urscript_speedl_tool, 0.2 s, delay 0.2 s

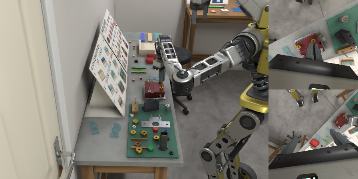R 349 526 1572, 0 100 0, -62 0 -78, 110. L 151 783 1379, 0 100 0, -62 0 -78, 4. Camera 889, 1 52 85, 100 -1 0

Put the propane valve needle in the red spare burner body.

speedl(in_tool([0.000, 0.000, 0.000, 0.00, 0.00, 0.00]), a=5) # right
rq_move(0) # right
speedl(in_tool([0.000, 0.000, 0.000, 0.00, 0.00, 0.00]), a=5) # left
rq_move(255) # left
